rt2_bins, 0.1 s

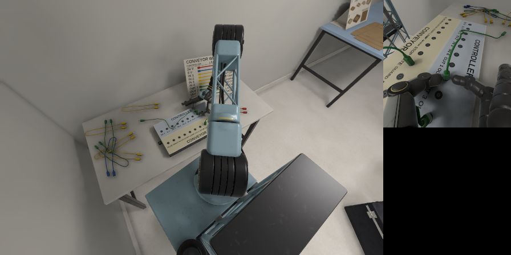R 528 -291 53, -20 78 -59, 97 25 0, 19, tips 0 -22 158, 30 118 163, 0 20 160, -30 120 161. Base. Head -37 58. Camera -5 161 970, 43 -32 -85, -60 -80 0

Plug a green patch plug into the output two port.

0 128 128 128 128 128 128 216 128 128 128 128 130 127 128 128 128 128 128 128 128 128 128 128 128
